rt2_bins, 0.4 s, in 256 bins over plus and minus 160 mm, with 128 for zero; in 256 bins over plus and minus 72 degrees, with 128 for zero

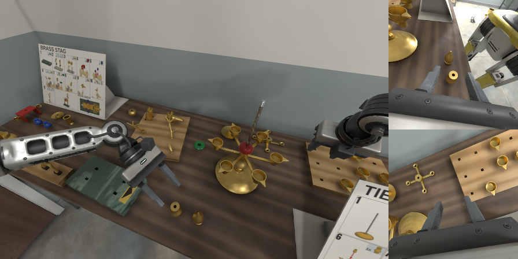R 457 -322 153, 35 -13 -93, -34 -94 0, 48. L 295 108 103, -37 -71 -60, -88 47 0, 56. Base. Head 8 45. Camera 120 12 529, 70 10 -71, 14 -99 0

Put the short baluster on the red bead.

0 128 128 128 128 128 128 144 125 132 116 128 128 126 125 128 128 128 128 128
